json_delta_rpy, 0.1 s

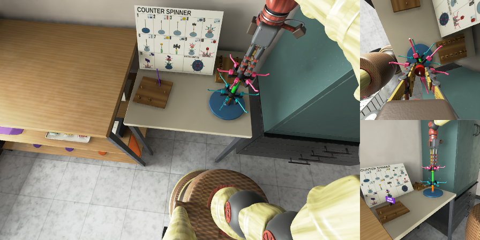R 508 75 277, 1 2 -100, 99 -15 1, 29. Base. Camera 32 207 731, 41 10 -91, 24 -97 0

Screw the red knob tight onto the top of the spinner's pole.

{"arm": {"rotation": {"roll": -0.1, "pitch": 0.0, "yaw": -11.5}, "grip": 0.00}}
